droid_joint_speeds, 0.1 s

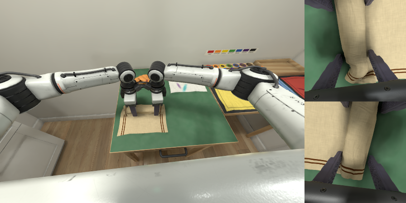R joints 73 20 -88 90 74 -87 -19, 454 -57 818, 0 0 -100, 100 -2 0, 65. L joints 78 21 -94 89 78 -82 -22, 460 62 818, 0 0 -100, -100 2 0, 66. Torso joints 364. Base. Head -6 54. Camera 143 -7 1323, 58 -6 -81, -10 -100 0

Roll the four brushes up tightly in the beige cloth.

[0.11, 0.02, 0.09, 0.08, 0.11, -0.14, 0.03, 0.49, 0.11, 0.04, 0.09, 0.08, 0.10, -0.13, 0.01, 0.49, 0.000, 0.000, 0.000, 0.00, 0.00, 0.00]
